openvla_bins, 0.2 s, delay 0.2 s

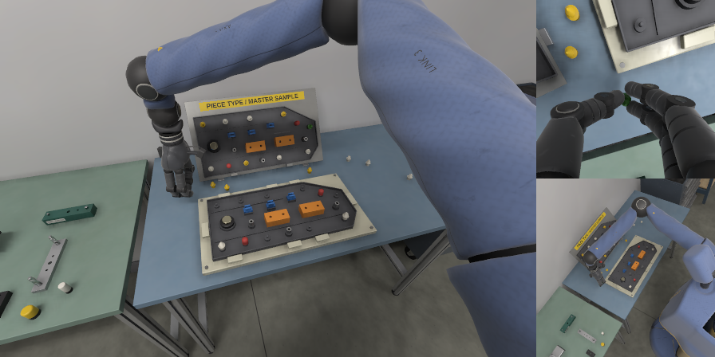R -265 35 749, -1 78 62, -10 62 -78, 1, tips 0 -13 176, 15 8 177, -15 12 178. Head -2 43. Camera 594, 0 -73 -69

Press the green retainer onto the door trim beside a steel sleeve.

158 124 125 128 128 128 0 128 128 128 128 128 128 128 128 128 128 128
